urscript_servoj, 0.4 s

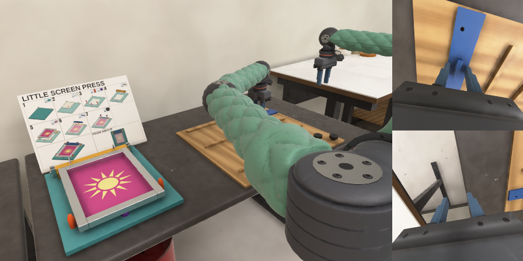R joints 95 66 -92 82 91 -93 12, 821 -631 887, 0 0 -100, -7 100 0, 44. L joints 87 -12 -93 45 89 -86 151, 903 -309 772, 0 0 -100, -100 -7 0, 36. Torso joints 505. Base. Camera -89 522 1322, 80 -40 -45, -46 -88 -5
servoj([1.6656, 1.1582, -1.6023, 1.4319, 1.5928, -1.6208, 0.2046]) # right
rq_move(154) # right
servoj([1.5153, -0.2044, -1.6176, 0.7914, 1.5531, -1.4952, 2.6367]) # left
rq_move(172) # left
set_torso([0.505])
set_base([0.000, 0.000, 0.0000])

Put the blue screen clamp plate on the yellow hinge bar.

servoj([1.5180, -0.2037, -1.6153, 0.7929, 1.5538, -1.4988, 2.6373]) # left
rq_move(255) # left
set_base([0.000, 0.000, -0.0005])
